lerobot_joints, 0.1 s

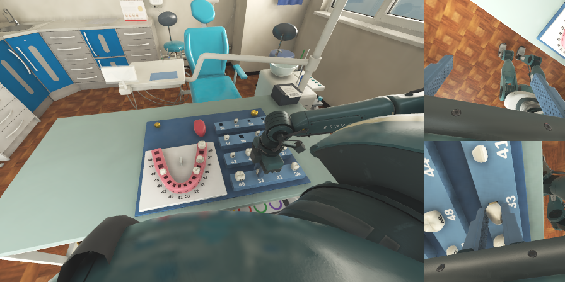R joints 74 88 -102 137 -112 71 -19, 263 -326 60, 0 0 -100, -95 33 0, 20. L joints 157 55 -122 96 -52 112 -142, 361 321 470, 0 0 -100, 0 -100 0, 110. Torso joints 468. Base. Head -30 48. Camera 98 -40 534, 58 -33 -74, -50 -87 0
{"right_j1.pos": 73.5, "right_j2.pos": 88.4, "right_j3.pos": -101.9, "right_j4.pos": 137.1, "right_j5.pos": -111.9, "right_j6.pos": 71.3, "right_j7.pos": -18.7, "right_grip.pos": 18, "left_j1.pos": 156.8, "left_j2.pos": 55.4, "left_j3.pos": -121.9, "left_j4.pos": 95.8, "left_j5.pos": -52.5, "left_j6.pos": 112.3, "left_j7.pos": -142.4, "left_grip.pos": 100, "t1.pos": 468.0, "forward.pos": 0.0, "left.pos": 0.0, "turn_left.pos": 0.0, "pan.pos": -30.1, "tilt.pos": 48.1}

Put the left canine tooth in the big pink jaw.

{"right_j1.pos": 77.4, "right_j2.pos": 89.3, "right_j3.pos": -96.9, "right_j4.pos": 139.1, "right_j5.pos": -104.9, "right_j6.pos": 77.4, "right_j7.pos": -22.8, "right_grip.pos": 9, "left_j1.pos": 156.8, "left_j2.pos": 55.4, "left_j3.pos": -121.9, "left_j4.pos": 95.8, "left_j5.pos": -52.5, "left_j6.pos": 112.2, "left_j7.pos": -142.5, "left_grip.pos": 100, "t1.pos": 468.0, "forward.pos": 0.2, "left.pos": 0.0, "turn_left.pos": 0.0, "pan.pos": -29.9, "tilt.pos": 48.0}
